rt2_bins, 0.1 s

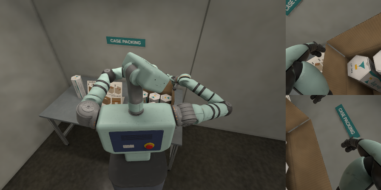R 466 -277 526, 42 0 -91, 79 49 37, 81, tips 13 -31 89, 18 110 90, 4 111 91. L 472 -100 527, 3 -2 -100, -96 -29 -2, 81, tips 13 32 89, 18 -110 90, 4 -111 90. Base. Camera -424 -19 1157, 77 -3 -64, -5 -100 0

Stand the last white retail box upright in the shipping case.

0 128 128 128 128 128 128 0 128 128 128 128 128 128 128 128 128 128 128 128 128 128 128 0 128 128 128 128 128 128 128 128 128 135 138 130
